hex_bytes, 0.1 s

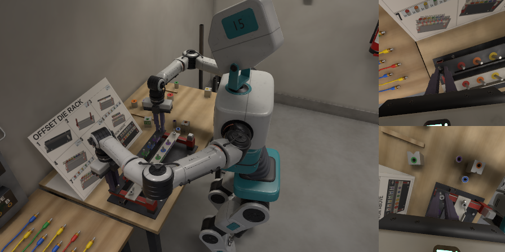R -156 921 1112, 0 100 0, 98 0 -21, 15. L -311 921 752, 0 100 0, 54 0 84, 15. Base. Camera 1004, -1 63 77, 100 1 0

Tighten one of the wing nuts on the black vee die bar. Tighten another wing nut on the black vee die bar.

800800800800800800A0C7F87F98017F480E811A0D800800800
